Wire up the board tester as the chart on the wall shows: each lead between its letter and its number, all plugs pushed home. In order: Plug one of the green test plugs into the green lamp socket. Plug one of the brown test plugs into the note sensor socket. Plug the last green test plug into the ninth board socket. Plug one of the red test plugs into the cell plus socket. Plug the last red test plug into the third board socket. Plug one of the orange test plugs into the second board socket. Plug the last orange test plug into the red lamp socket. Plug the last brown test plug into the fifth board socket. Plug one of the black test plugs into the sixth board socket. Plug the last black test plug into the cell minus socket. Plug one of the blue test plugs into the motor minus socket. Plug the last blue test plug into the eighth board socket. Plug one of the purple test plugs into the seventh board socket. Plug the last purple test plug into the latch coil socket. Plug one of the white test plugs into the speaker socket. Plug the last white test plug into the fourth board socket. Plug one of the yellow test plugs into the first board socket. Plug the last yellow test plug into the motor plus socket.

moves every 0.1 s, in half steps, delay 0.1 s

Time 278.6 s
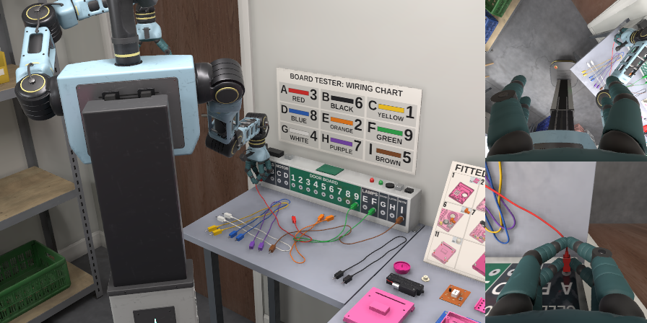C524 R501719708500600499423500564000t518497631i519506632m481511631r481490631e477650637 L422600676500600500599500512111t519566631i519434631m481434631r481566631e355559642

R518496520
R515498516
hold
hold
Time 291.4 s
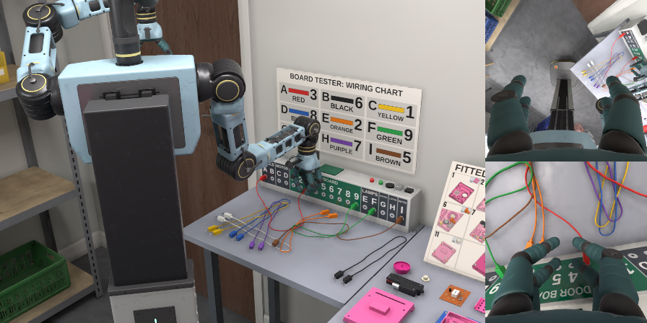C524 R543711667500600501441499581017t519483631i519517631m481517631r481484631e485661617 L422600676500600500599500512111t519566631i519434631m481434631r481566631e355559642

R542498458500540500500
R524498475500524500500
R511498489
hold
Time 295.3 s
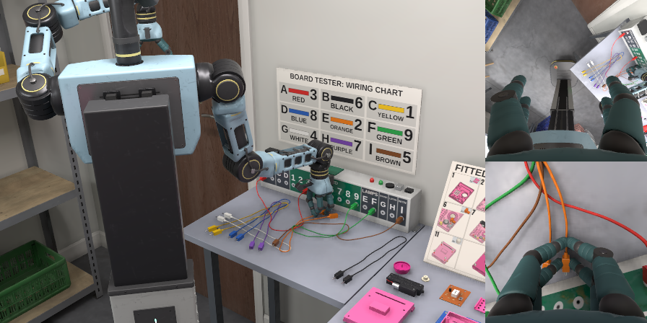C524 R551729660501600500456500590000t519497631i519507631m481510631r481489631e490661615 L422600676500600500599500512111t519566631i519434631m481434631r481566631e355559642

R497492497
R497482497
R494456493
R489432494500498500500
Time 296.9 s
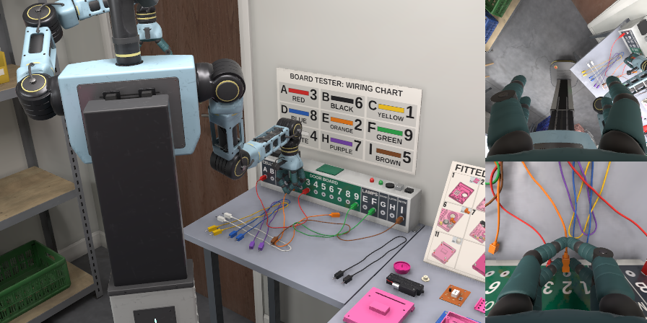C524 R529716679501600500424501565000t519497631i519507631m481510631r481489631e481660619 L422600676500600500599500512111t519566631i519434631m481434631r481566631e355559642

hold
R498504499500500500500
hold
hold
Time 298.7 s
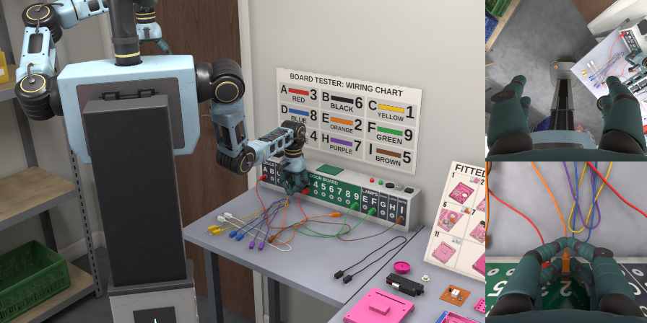C524 R532719683500600500423500564000t519497631i519507631m481510631r481489631e485659622 L422600676500600500599500512111t519566631i519434631m481434631r481566631e355559642

R518498520
hold
R512498513
hold
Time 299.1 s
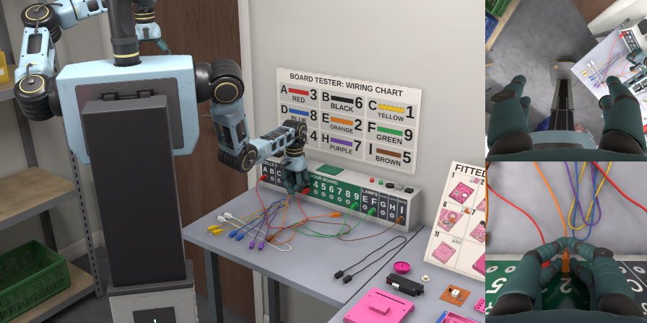C524 R533719684499600500423500564000t519497631i519507631m481510631r481489631e487658624 L421600675500600500599500512111t519566631i519434631m481434631r481566631e355559642

hold
hold
R509498510i500459466
R507498505t500522485i500466474m500466476r500535476
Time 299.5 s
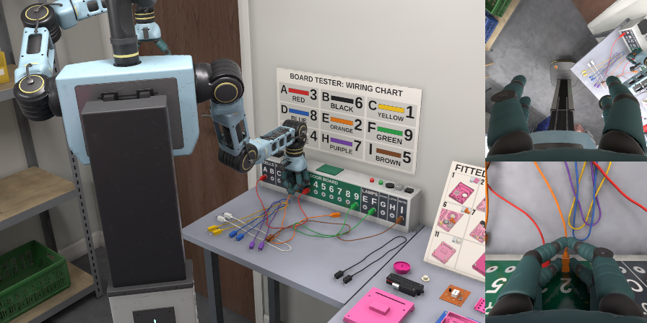C524 R533719684499600500423500564000t519497631i519507631m481510631r481489631e487658624 L421600675500600500599500512111t519566631i519434631m481434631r481566631e355559642

R504498501t500505494i500486490m500484491r500517491
R500498500t500490500i500506499m500502499r500499499
R499498497t500487501i500511500m500506500r500495500
R498496495t499487501i500512501m500507500r500495500
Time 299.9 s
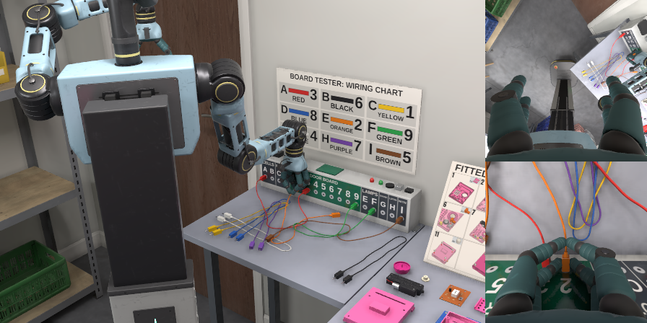C524 R533719684500600500423500564000t519492630i519508630m481512631r481487631e487658623 L422600676500600500599500512111t519566631i519434631m481434631r481566631e355559642

R495490492t500493500i500507501r500496500
R493480491t500498500m500502500
R493464489t500501500e489500502
R497452484500504500500r500500501
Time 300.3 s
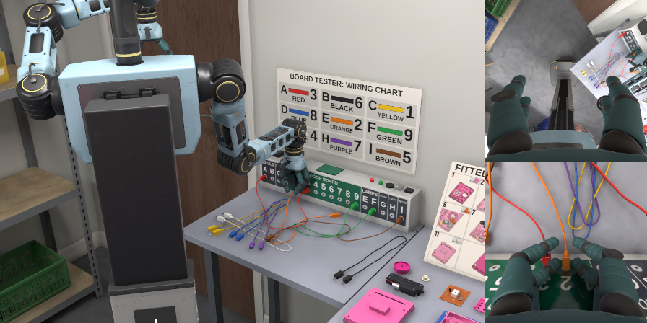C524 R532717683500600501423500564018t519482631i519517631m481517631r481483631e486659622 L422600676500600500599500512111t519566631i519434631m481434631r481566631e355559642

R510454467500514500500r500501500
R525466445500524500500
R549482420499540502500
R570492405499552502500
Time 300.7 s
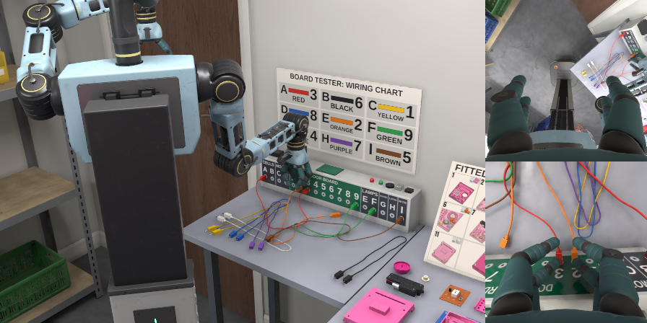C524 R535710677500600501429499570017t519483631i519517631m481517631r481483631e483659620 L422600676500600500599500512111t519566631i519434631m481434631r481566631e355559642

R587498394498560499500
R592498394498562499500e524502488
R587498407498556499500
R576498424498548499500
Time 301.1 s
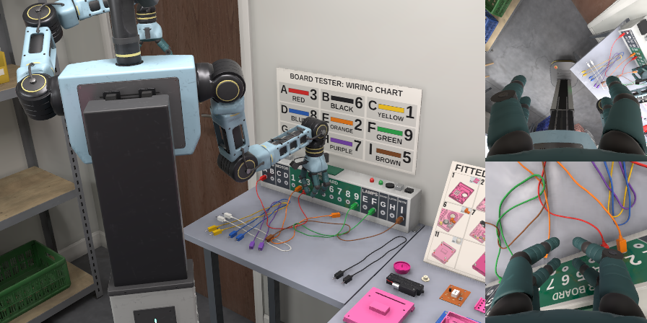C524 R549710660500600501457499590017t519483631i519517631m481517631r481483631e486661616 L422600676500600500599500512111t519566631i519434631m481434631r481566631e355559642

R553500450498534499500
R532498472499520497500
R513498488
hold
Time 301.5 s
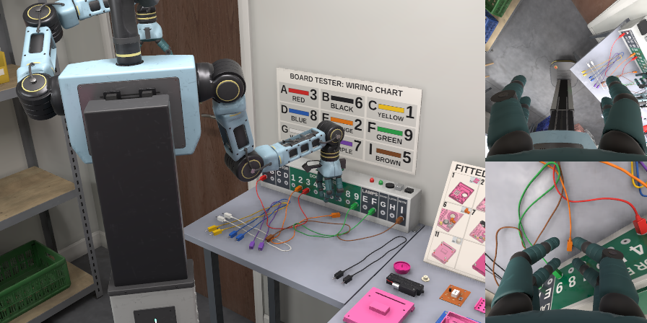C524 R559710652500600500475500597017t519483631i519517631m481517631r481483631e491660616 L422600676500600500599500512111t519566631i519434631m481434631r481566631e355559642

hold
R499498497500500500500
hold
hold
R498504499
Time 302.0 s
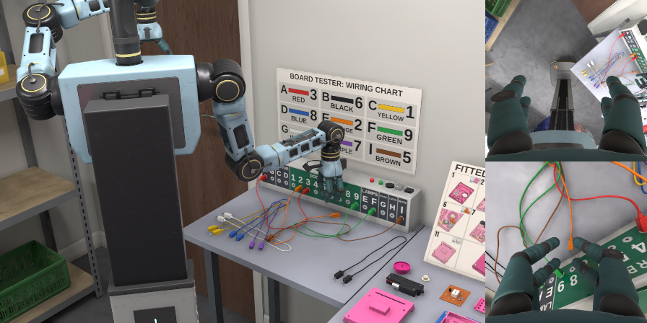C524 R559710652500600500476500597017t519483631i519517631m481517631r481483631e491660616 L422600676500600500599500512111t519566631i519434631m481434631r481566631e355559642

R497512501
R499528504500498500500
R499542508500494500500
R498556510500492500500
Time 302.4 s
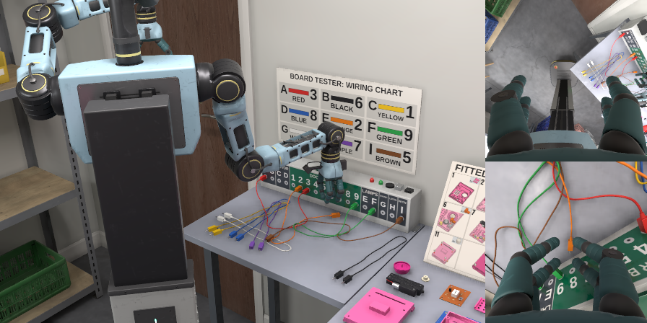C524 R559712652500600500475500597017t519483631i519517631m481517631r481483631e491660616 L422600676500600500599500512111t519566631i519434631m481434631r481566631e355559642

R498562510500492500500
R500560506
R500554504
R499542502
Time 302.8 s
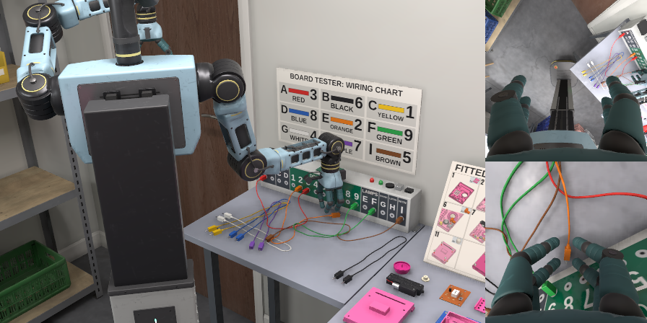C524 R559722654500600500471500596017t519483631i519517631m481517631r481483631e493660616 L422600676500600500599500512111t519566631i519434631m481434631r481566631e355559642

R498530499
R499516497
R499508497
hold
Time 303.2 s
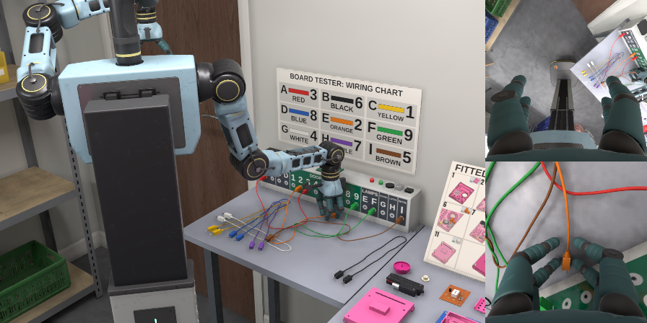C524 R559729655500600500471500596017t519483631i519517631m481517631r481483631e495660616 L422600676500600500599500512111t519566631i519434631m481434631r481566631e355559642

hold
hold
R498498499t500504500i500495500m500496500r500505500
hold
Rt500504500i500495500m500496500r500505500
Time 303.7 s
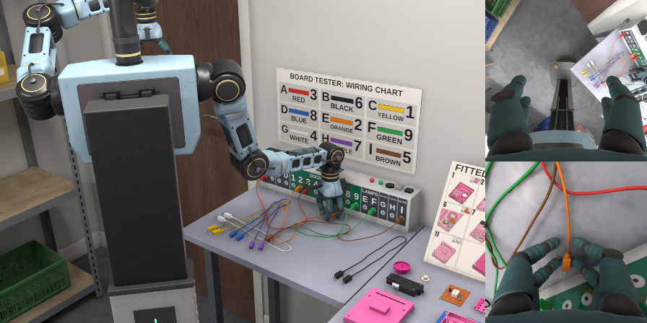C524 R559729655500600500471500596016t519484631i519516631m481516631r481484631e495660616 L422600676500600500599500512111t519566631i519434631m481434631r481566631e355559642

R499496497t500504500i500495500m500496500r500505500
Rt500504500i500495500m500501500r500501500
Rt500504500i500495500m500501500r500499500
Rt500504500i500495500r500499499
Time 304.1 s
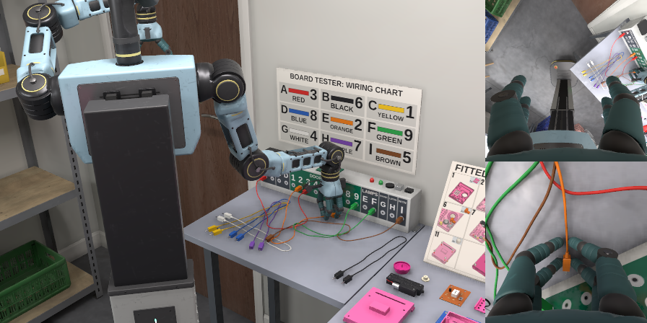C524 R559729655500600500471500596004t519490631i519510631m481514631r481488632e495660616 L422600676500600500599500512111t519566631i519434631m481434631r481566631e355559642

Rt500504500i500495500
Rt500505500i500494500
Rt500506500i500493499
Rt500503499i500496498m500498499r500501500
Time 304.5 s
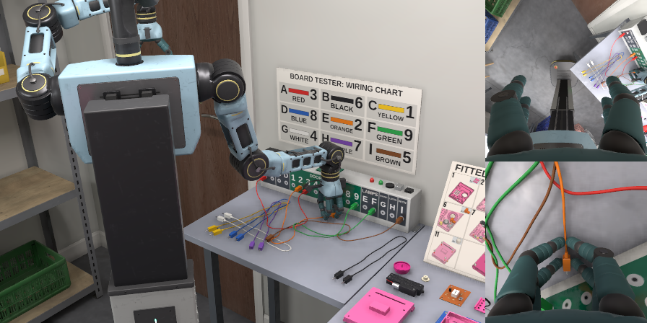C524 R559729655500600500471500596000t519492632i519508632m481515631r481487631e495660616 L422600676500600500599500512111t519566631i519434631m481434631r481566631e355559642

Rt500514493i500479489m500481492r500518493
Rt500525485i500464475m500466481r500533481
Rt500531478i500456463m500459470r500540470
Ri500458464
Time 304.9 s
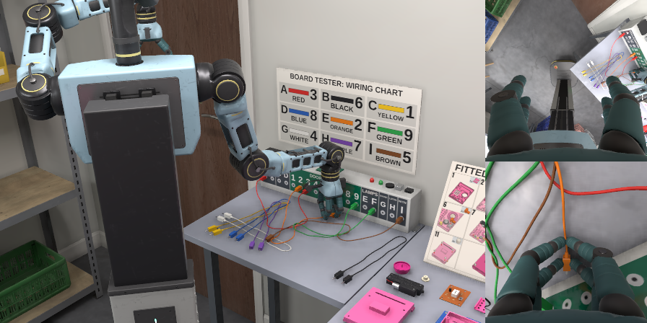C524 R559729655500600500471500596000t519494632i519506632m481512630r481489630e495660616 L422600676500600500599500512111t519566631i519434631m481434631r481566631e355559642

Rt500528480i500460465m500461471
hold
hold
R497492497
R496482494
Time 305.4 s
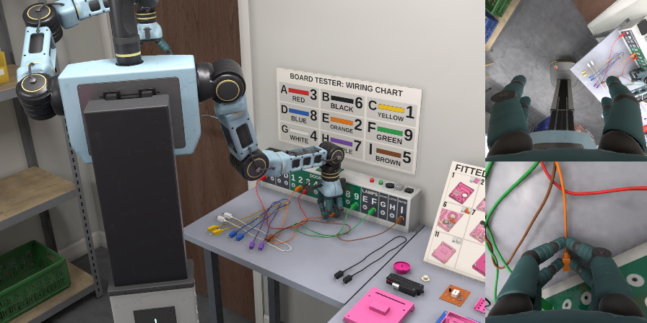C524 R559729655500600500471500596000t519495631i519505631m481511630r481490630e495660616 L422600676500600500599500512111t519566631i519434631m481434631r481566631e355559642

R495456492500498500500
R493432489e485502501
R501414481500490500500e491502496
R512410468499480502500e505502491
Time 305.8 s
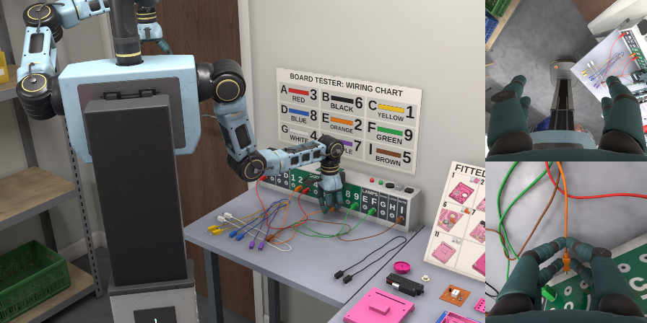C524 R559721654500600500470500595000t519495631i519505631m481511630r481490630e493660615 L422600676500600500599500512111t519566631i519434631m481434631r481566631e355559642

R536428451499462502500
R555450440499448502500
R570474433500438500500
R576490435500436500500
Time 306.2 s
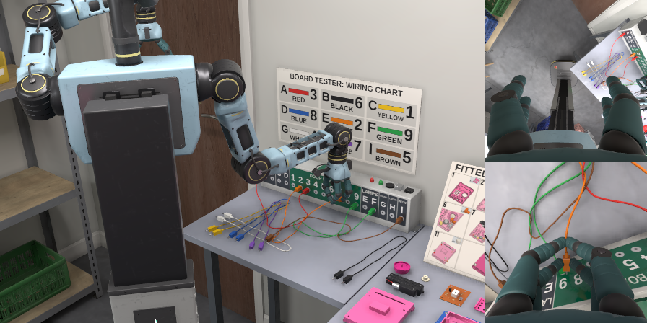C524 R565710646500600500449500586000t519495631i519505631m481511630r481490630e496661611 L422600676500600500599500512111t519566631i519434631m481434631r481566631e355559642

R565508448500446500500
R550522465500460500500
R532536484500478500500
R517544496
